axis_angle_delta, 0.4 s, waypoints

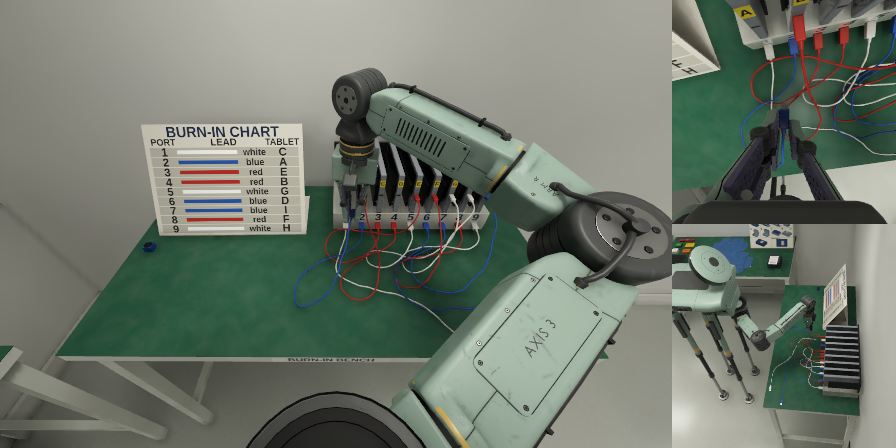R 687 -36 965, -1 1 -100, -20 -98 -1, 11. Base. Head 0 43. Camera 238 0 1353, 73 0 -69, 0 -100 0

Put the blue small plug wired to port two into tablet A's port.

position: 5.9 1.0 -2.0; rotation: -0.02 -0.03 1.00 11.5; gripper: 0.0
base: 0.0 0.0 0.0
